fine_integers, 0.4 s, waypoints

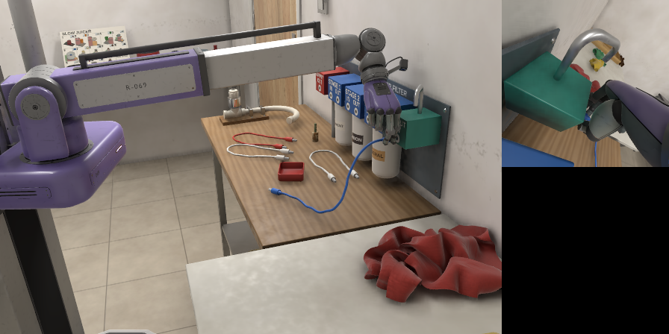R 820 111 991, 1 0 -100, 17 -98 0, 9, tips 15 37 121, 24 62 122, 6 61 123, -8 29 65, -17 31 57. Base. Camera 593 -971 1415, -9 91 -41, 100 7 -6
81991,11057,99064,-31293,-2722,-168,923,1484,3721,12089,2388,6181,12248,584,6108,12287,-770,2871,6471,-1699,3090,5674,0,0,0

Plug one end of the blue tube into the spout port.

81980,11062,98994,-31281,-2776,-213,0,1785,5582,11296,2201,5268,12041,533,5006,11747,-787,2892,6375,-1659,3096,5733,11,14,2
